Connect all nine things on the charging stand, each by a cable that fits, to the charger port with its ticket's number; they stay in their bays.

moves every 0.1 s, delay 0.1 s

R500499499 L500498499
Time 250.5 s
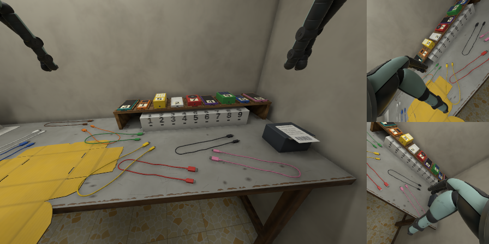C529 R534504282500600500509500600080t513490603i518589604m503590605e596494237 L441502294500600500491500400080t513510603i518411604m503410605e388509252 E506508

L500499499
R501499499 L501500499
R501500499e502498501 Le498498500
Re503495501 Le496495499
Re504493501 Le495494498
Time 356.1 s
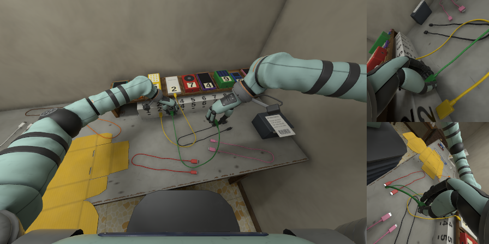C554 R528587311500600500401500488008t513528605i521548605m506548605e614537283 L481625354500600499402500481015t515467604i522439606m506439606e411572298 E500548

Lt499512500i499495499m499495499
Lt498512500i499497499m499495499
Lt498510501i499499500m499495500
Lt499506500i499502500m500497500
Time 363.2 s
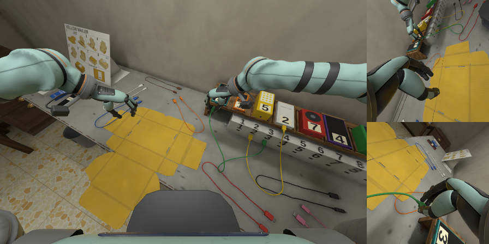C554 R528593333500600500411500546008t513528605i520548605m505548605e611536287 L450580315500600500407500462028t513481604i520441605m505440605e372537262 E500548

R500498501
R500498500 L500499499
hold
hold
hold
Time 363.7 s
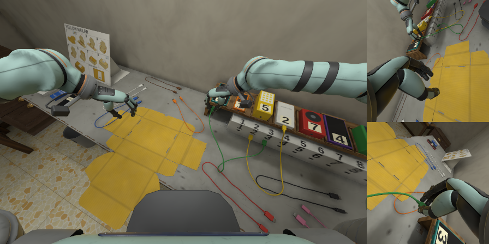C554 R528593333500600500411500546008t513528605i520548605m505548605e611536287 L450580315500600500407500462028t513481604i520441605m505440605e372537261 E500548

R505503504500499500500
R509508510500498500500
R512512515500497500500
R515514517501496500500
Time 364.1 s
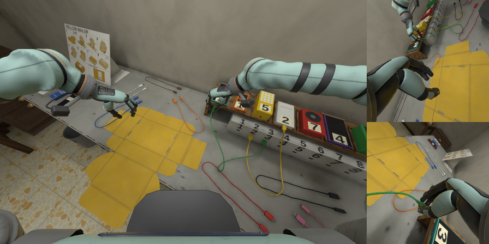C554 R531595337500600500410500544008t513528605i520548605m505548605e611538287 L450580315500600500407500462028t513481604i520441605m505440605e372537262 E500548

R514513516501496500500
R511511514
R507507510500499500500
R505504506
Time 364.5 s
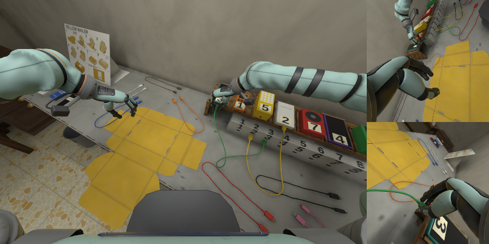C554 R536601344500600500408500539008t513528605i520548605m505548605e611543288 L450580315500600500407500462028t513481604i520441605m505440605e371537261 E500548

R504503505
R502502503
R501500501
hold
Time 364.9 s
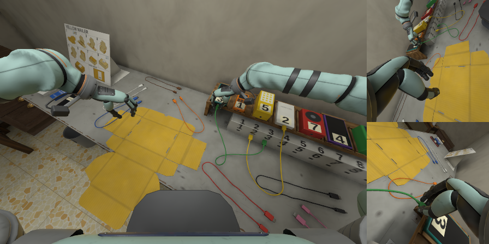C554 R537603346500600500408500539008t513528605i520548605m505548605e610545289 L450580315500600500407500462028t513481604i520441605m505440605e371537261 E500548

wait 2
R500498499
R501498501
R502498503
R502499502
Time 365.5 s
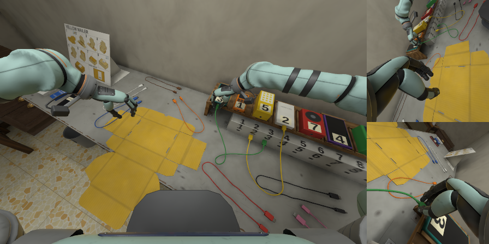C554 R538603347500600500408500539008t513528605i521548605m505548605e610545289 L450580315500600500407500462028t513481604i520441605m505440605e371537261 E500548

R502499500
R503498500
R503499500
hold
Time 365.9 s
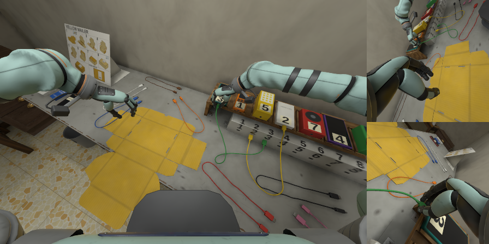C554 R538603348500600500408500539008t513528605i521548605m505548605e610545289 L450580315500600500407500462028t513481604i520441605m505440605e372537262 E500548

hold
hold
R502499501
R503499502500499500500t503524491i497487495m499488494
R503499502t503525489i497486494m499487493
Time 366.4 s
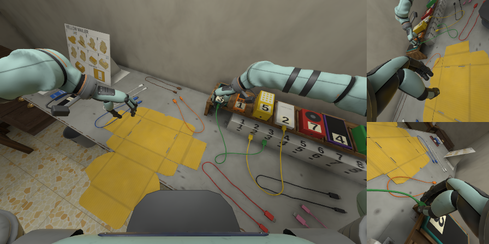C554 R539603348500600500408500538007t514528605i521548605m506548605e610546289 L450580315500600500407500462028t513481604i520441605m505440605e372537262 E500548

R503500503500499500500t502525489i496486494
hold
R503499502
hold
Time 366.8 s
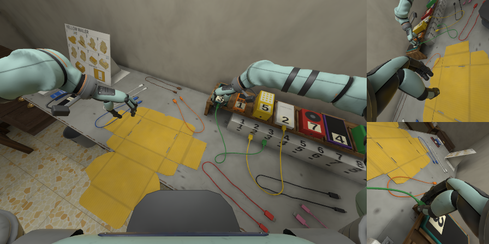C554 R539603349500600500407500537007t515529604i519548605m507548605e610546290 L450580315500600500407500462028t513481604i520441605m505440605e372537262 E500548

hold
R504500502501504500500t501528487i498483492m497485492
R504500503501507500500t502532484i498481491m497483491
R505499504500507500500t502533483i497480491m497483490
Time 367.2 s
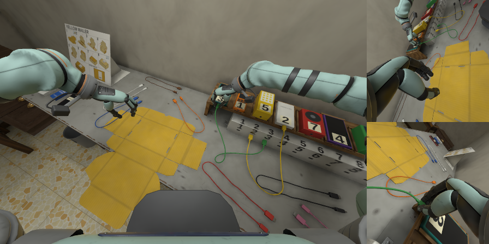C554 R539603349500600500409500541007t515529604i519548605m507548605e610546290 L450580315500600500407500462028t513481604i520441605m505440605e372537262 E500548

R506500504500505500500t501533483
R507500505i497479490
hold
R508500504
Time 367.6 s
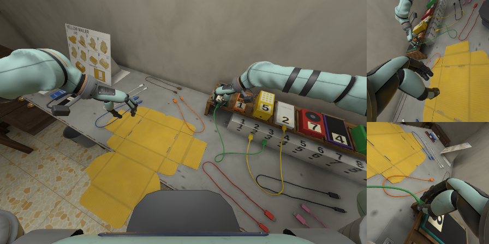C554 R539603350500600500411500546006t517530605i521549606m505548605e611546290 L450580315500600500407501462028t513481604i520441605m505440605e372537263 E500548

hold
R506501504t501533481i495481491
R504501505
hold
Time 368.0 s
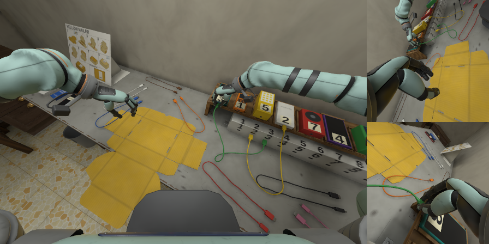C554 R539603351500600500411500545005t519532604i517551606m505548605e611546290 L450580315500600500407501462028t513481604i520441605m505440605e373537263 E500548

Rt498530483i499478490
Rt497529484i500477489
hold
hold
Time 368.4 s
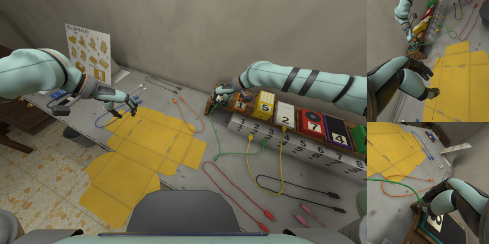C554 R539603351500600500411500545005t520532603i519551606m505548605e610546290 L450580315500600500407501462028t513481604i520441605m505440605e372537262 E500548

R504500499500499499500t495525487i498481492m499486492
R502500496500497499500t493522490i498483494m500488494
R500500493500496500500t493520491i498485494m498489494
R499499490500496500500t493520492i497488496m496489495
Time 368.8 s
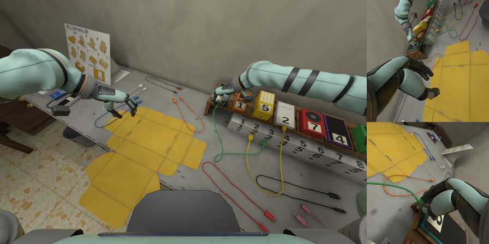C554 R539603349500600500409500542006t518529604i521549606m508548605e610546289 L450580315500600500407500462028t513481604i520441605m505440605e372537262 E500548

R498498490t496520492i498490496m497490495
R497499492t499520492i498491497m499490496
R497499495t499519493i499492497
Rm500491496
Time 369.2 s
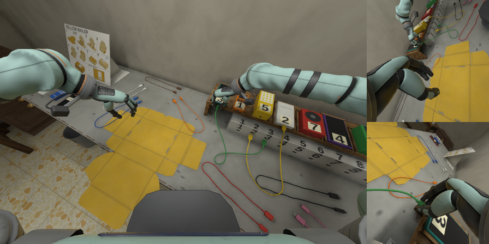C554 R538604346500600500408500540007t514528605i520548606m505549606e611546289 L450580315500600500407500462028t513481604i520441605m505440605e371537261 E500548

Rt500518493i499492497
Ri499493497
R501498499501500500500
R501497500503499499500m499490495
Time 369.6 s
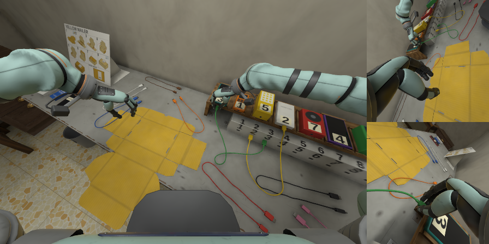C554 R537603346500600500408500540008t514528605i521548605m506549606e611545288 L450580315500600500407500462028t513481604i520441605m505440605e371537261 E500548

R500496501505499498500t500518494i498493498e499495501
R500496500505499498500
R500498499
Rt501518493
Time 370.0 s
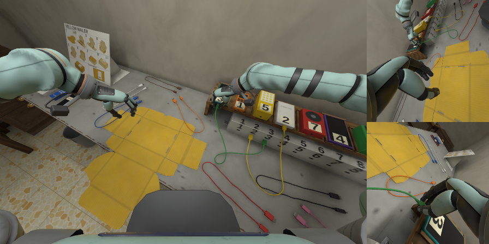C554 R538602347503600506408500539008t514528605i520549606m505549606e611543288 L450580315500600500407500462028t513481604i520441605m505440605e372537261 E500548

hold
hold
hold
hold
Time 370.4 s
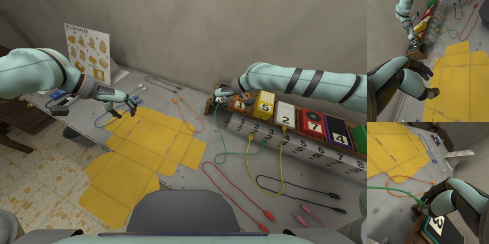C554 R537603347503600506408500539008t515529605i520549606m505549605e611544288 L450580315500600500407500462028t513481604i520441605m505440605e371537261 E500548

hold
R501499501
R502499503
R502498502
R502498500t501517493
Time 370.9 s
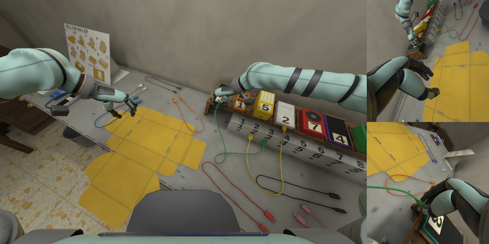C554 R538603348503600506408500539008t515529605i520549606m505549605e611544288 L450580315500600500407500462028t513481604i520441605m505440605e371537261 E500548

R503498499
hold
hold
hold
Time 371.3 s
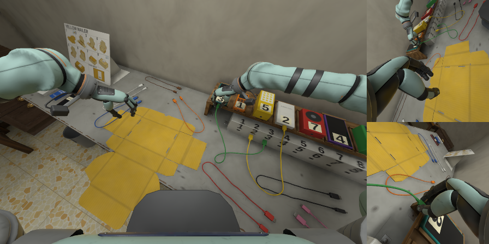C554 R539603348503600506408500539007t516529604i520549606m505549605e611544288 L450580315500600500407500462028t513481604i520441605m505440605e372537261 E500548

R502499500t501524490i498489496m499487493
R503499501500499500500t502525489i498488495m499486493
R504499502t501526489
R504499503t501525489m501487493
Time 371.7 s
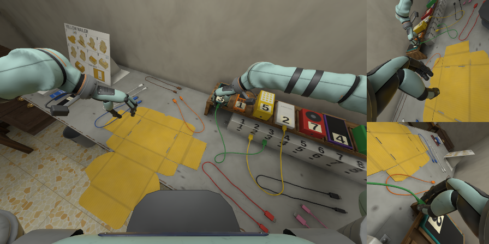C554 R539603348502600506407500538007t517530604i521550606m503549605e611545288 L450580315500600500407500462028t513481604i520441605m505440605e372537262 E500548

R504499502t500524489
Ri497485495
Rt498523489m498485491
Ri497486495m497484491
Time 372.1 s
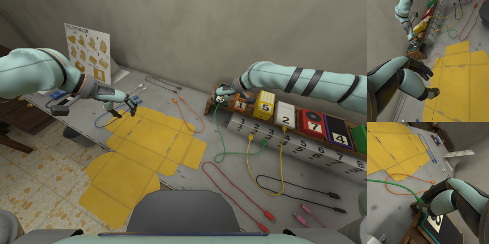C554 R539603349502600506407500538006t519531604i522551607m506549606e611545289 L450580315500600500407500462028t513481604i520441605m505440605e372537262 E500548

Rt498526487i496483493m498483490
R505500501500503500500t499530484i495480492m503484492
R505500501500506500500t498530483i494480491m502487493
R505499502500506500500m501484491
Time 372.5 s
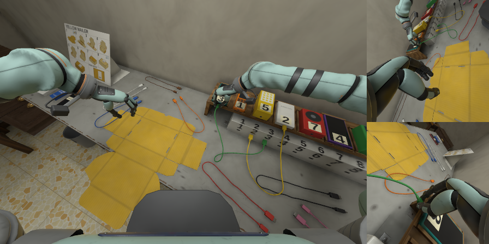C554 R540603349502600506408500540005t520532604i523551607m503547605e611544288 L450580315500600500407500462028t513481604i520441605m505440605e372537262 E500548

R505500504500505500500m501484490
R504500504t497529484i491481492m499482489
R504500505
R505501504i492480491m499481488
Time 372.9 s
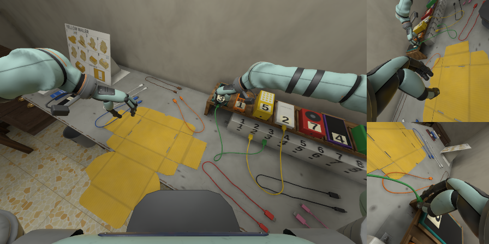C554 R541603350503600505411500545004t519533603i521552607m506548606e612544289 L450580315500600500407501462028t513481604i520441605m505440605e372537262 E500548

R506501503t497527486i497476489
R505501504i499474487
R503501505t495524487i500473487
Rt494526486i497476489m499483489
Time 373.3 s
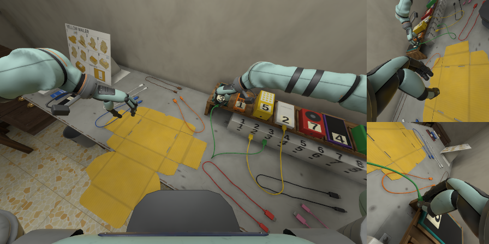C554 R540603351503600505411500545004t521532604i521551606m505547605e611544290 L450580315500600500407501462028t513481604i520441605m505440605e372537263 E500548

Rt494530483i495480491
Rt498532482m499485491
hold
hold
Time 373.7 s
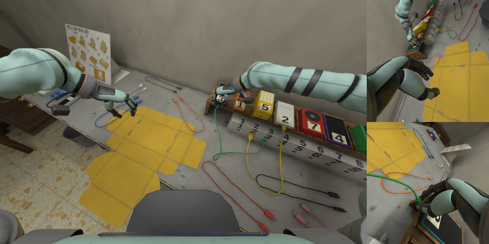C554 R540603351503600505411500545005t519530604i525549606m505547605e611544290 L450580315500600500407501462028t513481604i520441605m505440605e372537263 E500548

hold
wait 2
R502500502
R500500498
R499500496
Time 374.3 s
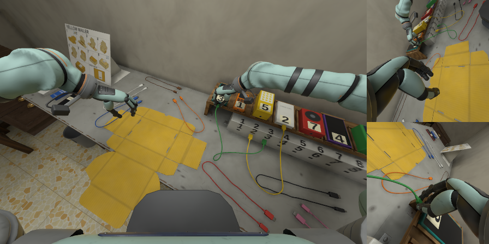C554 R540603350503600505411500545005t519530604i525549606m505547605e611544289 L450580315500600500407500462028t513481604i520441605m505440605e372537263 E500548

R499499495
hold
hold
hold
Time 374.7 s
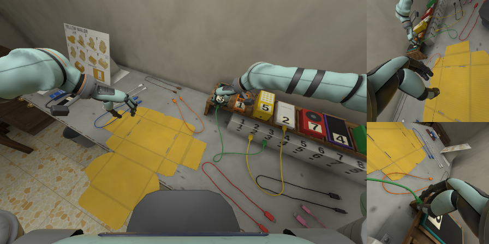C554 R539602348503600506411500545005t517530604i525548606m504548606e611543288 L450580315500600500407500462028t513481604i520441605m505440605e371537261 E500548

Rt502533481m499483489
R500500499
hold
hold
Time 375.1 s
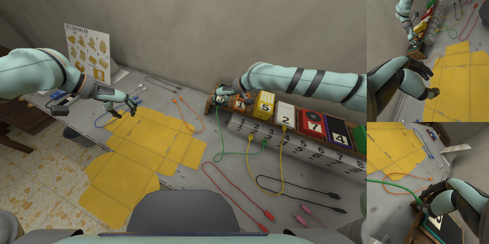C554 R539603348503600506411500545005t517530604i526548605m506549606e611543288 L450580315500600500407500462028t513481604i520441605m505440605e371537261 E500548

R498499495t502528486i491484493m498484491
R495498490t502525488i491486494m498486492
R492496484t502522490i493487495m499487493
R488493477t501520492i496487495m501489494
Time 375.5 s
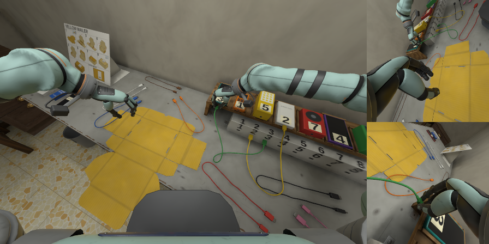C554 R538602345503600506411500545005t518531604i520550606m505547605e612543287 L450580315500600500407500462028t513481604i520441605m505440605e371537261 E500548

R483486467t500519492m498490494
R481481463t499517493m498490495
R488487475i498487495m499491495
R496495491t499516494m500492496
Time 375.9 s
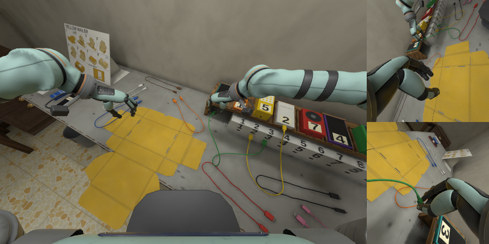C554 R531597332503600506411500546006t518530604i520551606m505547605e613538285 L450580315500600500407500462028t513481604i520441605m505440605e372537262 E500548

Ri499488496
R501499500i498489496
hold
Ri498490496
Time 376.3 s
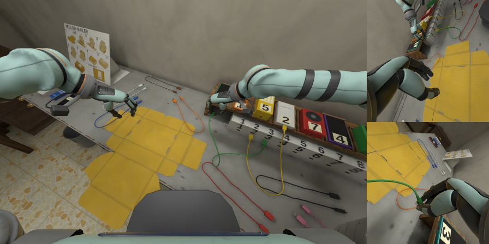C554 R531597332503600505411500545006t518530604i520550606m506547605e613537285 L450580315500600500407500462028t513481604i520441605m505440605e371537261 E500548

R500498498
R500498498
hold
hold
R508509494499498500500
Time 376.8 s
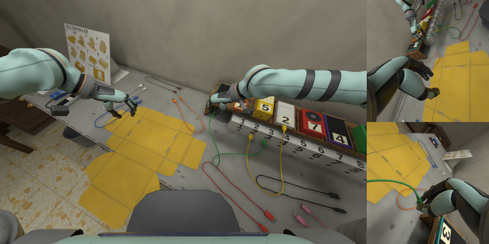C554 R531596331503600505411500545006t518530604i521550606m506547605e613537285 L450580315500600500407500462028t513481604i520441605m505440605e372537261 E500548

R515520489498496501500e509507491
R516532488498495501500
R513541490498496501500
R508543494498497501500t498516494i498491497
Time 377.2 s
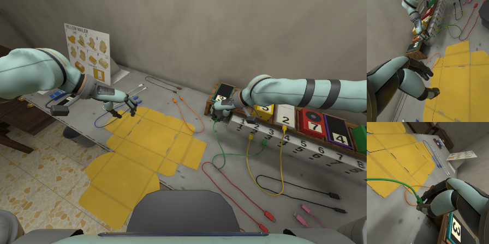C554 R535605328502600503409500541006t518530604i521550606m506547605e616541282 L450580315500600500407500462028t513481604i520441605m505440605e372537261 E500548

R504540497498498501500
R502533499
R500526499
R500518498500500500500
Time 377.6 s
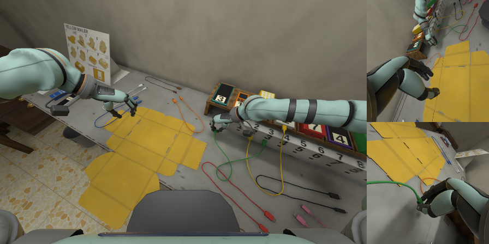C554 R538624327500600500407500538006t518530604i521550606m506547605e616551282 L450580315500600500407500462028t513481604i520441605m505440605e371537261 E500548

R500512498
R500508499
R500505499
hold
